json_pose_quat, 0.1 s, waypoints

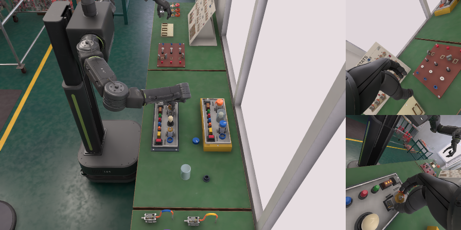R 441 -289 62, 0 0 -100, -40 92 0, 31, tips 13 17 105, 20 60 105, 5 61 106, -8 33 55, -18 33 50. L 393 359 191, 0 0 -100, -97 26 0, 36, tips 13 -15 105, 20 -64 106, 6 -64 105, -9 -34 55, -18 -33 50. Base. Camera 448 -1297 1090, 0 68 -74, 100 0 1
{"right": {"position": [0.441, -0.289, 0.062], "rotation": [0.001, 0.203, -0.979, -0.002], "gripper": 0.031, "thumb": [0.013, 0.017, 0.105], "index": [0.020, 0.060, 0.105], "middle": [0.005, 0.061, 0.106], "ring": [-0.008, 0.033, 0.055], "little": [-0.018, 0.033, 0.050]}, "left": {"position": [0.393, 0.359, 0.191], "rotation": [0.000, 0.609, -0.793, 0.000], "gripper": 0.036, "thumb": [0.013, -0.015, 0.105], "index": [0.020, -0.064, 0.106], "middle": [0.006, -0.064, 0.105], "ring": [-0.009, -0.034, 0.055], "little": [-0.018, -0.033, 0.050]}, "base": [0.000, 0.000, 0.000]}

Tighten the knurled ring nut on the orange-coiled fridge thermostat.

{"right": {"position": [0.439, -0.291, 0.062], "rotation": [0.003, 0.202, -0.979, -0.001], "gripper": 0.027, "thumb": [0.013, 0.021, 0.104], "index": [0.020, 0.058, 0.105], "middle": [0.005, 0.057, 0.105]}, "left": {"gripper": 0.037, "thumb": [0.012, -0.014, 0.105]}, "base": [0.000, -0.001, 0.000]}
